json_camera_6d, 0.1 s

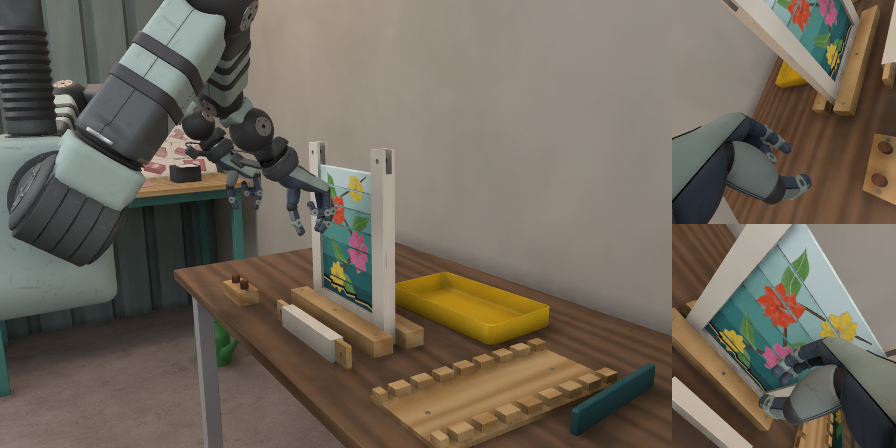R -44 6 1015, 6 98 21, 87 -16 47, 22, tips 13 22 104, 20 57 106, 5 57 106, -9 33 55. L -198 -43 1286, 2 98 21, -100 1 2, 18, tips 13 -18 104, 13 -61 105, 5 -36 62, -8 -34 55. Base. Camera 422, -3 -98 -21
{"right": {"position": [-0.044, 0.006, 1.015], "rotation": [-0.494, -0.152, 0.856, 0.867, -0.157, 0.473], "gripper": 0.022, "thumb": [0.013, 0.022, 0.104], "index": [0.020, 0.057, 0.106], "middle": [0.005, 0.057, 0.106], "ring": [-0.009, 0.033, 0.055]}, "left": {"position": [-0.198, -0.043, 1.286], "rotation": [-0.013, 0.210, -0.978, -1.000, 0.014, 0.016], "gripper": 0.018, "thumb": [0.013, -0.018, 0.104], "index": [0.013, -0.061, 0.105], "middle": [0.005, -0.036, 0.062], "ring": [-0.008, -0.034, 0.055]}, "base": [0.000, 0.000, 0.000]}

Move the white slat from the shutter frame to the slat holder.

{"right": {"position": [-0.044, -0.047, 1.013], "rotation": [-0.493, -0.162, 0.855, 0.869, -0.144, 0.474], "gripper": 0.023, "thumb": [0.013, 0.021, 0.105], "index": [0.020, 0.057, 0.106], "middle": [0.005, 0.057, 0.106], "ring": [-0.009, 0.033, 0.056]}, "left": {"position": [-0.198, -0.043, 1.286], "rotation": [-0.013, 0.211, -0.977, -1.000, 0.013, 0.016], "gripper": 0.018, "thumb": [0.013, -0.017, 0.104], "index": [0.013, -0.060, 0.106], "middle": [0.005, -0.036, 0.061], "ring": [-0.008, -0.034, 0.055]}, "base": [0.000, 0.000, 0.000]}
